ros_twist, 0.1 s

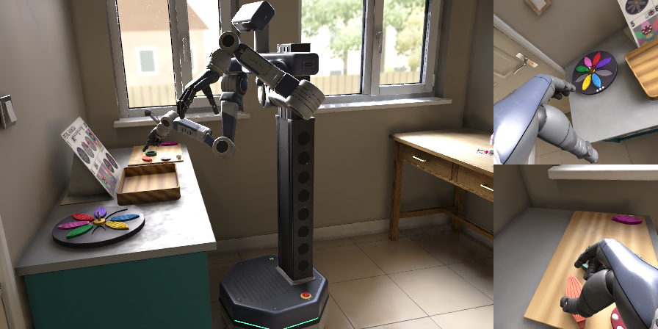R 481 -453 74, 61 -16 -78, -25 -97 0, 35, tips 15 12 124, 15 81 125, 7 43 74, -10 41 66, -21 40 59. L 394 298 343, 0 0 -100, -100 0 0, 96, tips 15 12 123, 21 -106 124, 4 -106 125, -13 -107 122, -28 -104 102. Base. Camera 732 1565 547, -35 -89 -28, -93 38 -4

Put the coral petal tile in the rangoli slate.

right_twist: {linear: {x: 0.000, y: 0.000, z: 0.000}, angular: {x: 0.06, y: -0.03, z: 1.27}}
right_gripper: {position: 0.035}
right_thumb: {thumb_x: 0.000, thumb_y: 0.000, thumb_z: 0.000}
right_index: {index_x: 0.000, index_y: 0.000, index_z: 0.000}
right_middle: {middle_x: 0.000, middle_y: 0.000, middle_z: 0.000}
right_ring: {ring_x: 0.000, ring_y: 0.000, ring_z: 0.000}
right_little: {little_x: 0.000, little_y: 0.000, little_z: 0.000}
left_twist: {linear: {x: 0.000, y: 0.000, z: 0.000}, angular: {x: 0.00, y: 0.00, z: 0.00}}
left_gripper: {position: 0.096}
left_thumb: {thumb_x: 0.000, thumb_y: 0.000, thumb_z: 0.000}
left_index: {index_x: 0.000, index_y: 0.000, index_z: 0.000}
left_middle: {middle_x: 0.000, middle_y: 0.000, middle_z: 0.000}
left_ring: {ring_x: 0.000, ring_y: 0.000, ring_z: 0.000}
left_little: {little_x: 0.000, little_y: 0.000, little_z: 0.000}
cmd_vel: {linear: {x: 0.000, y: 0.000}, angular: {z: 0.00}}
